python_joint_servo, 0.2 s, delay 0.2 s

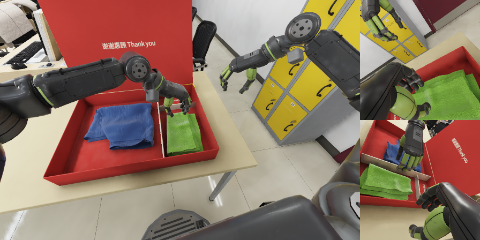R joints 73 74 -51 100 109 -79 -30, 446 -327 218, 2 3 -100, 55 83 4, 43, tips 14 18 124, 21 76 125, 4 76 125, -12 76 122, -28 78 109. L joints 95 13 -91 87 104 -53 -15, 448 -116 152, 0 -3 -100, -8 100 -3, 34, tips 15 -22 124, 21 -72 125, 4 -71 125, -12 -72 121, -27 -74 109. Torso joints 336. Base. Head -16 49. Camera 98 -24 522, 63 -18 -75, -28 -96 0
right.servo_j([1.269, 1.291, -0.886, 1.749, 1.904, -1.380, -0.518])
right.gripper.move(0.043)
right.move_thumb(0.014, 0.018, 0.124)
right.move_index(0.021, 0.076, 0.125)
right.move_middle(0.004, 0.076, 0.125)
right.move_ring(-0.012, 0.076, 0.122)
right.move_little(-0.028, 0.078, 0.109)
left.servo_j([1.659, 0.231, -1.588, 1.519, 1.819, -0.922, -0.261])
left.gripper.move(0.034)
left.move_thumb(0.015, -0.022, 0.124)
left.move_index(0.021, -0.072, 0.125)
left.move_middle(0.004, -0.071, 0.125)
left.move_ring(-0.012, -0.072, 0.121)
left.move_little(-0.027, -0.074, 0.109)
torso.move(0.336)
base.move(0.000, 0.000, 0.000)
head.move(-0.279, 0.849)

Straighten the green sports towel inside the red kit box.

right.servo_j([1.231, 1.425, -0.862, 1.777, 1.934, -1.323, -0.491])
right.gripper.move(0.044)
right.move_thumb(0.015, 0.017, 0.124)
right.move_index(0.021, 0.077, 0.125)
right.move_ring(-0.012, 0.077, 0.122)
right.move_little(-0.027, 0.079, 0.109)
left.servo_j([1.563, 0.068, -1.555, 1.271, 1.870, -0.990, -0.516])
left.move_thumb(0.015, -0.023, 0.125)
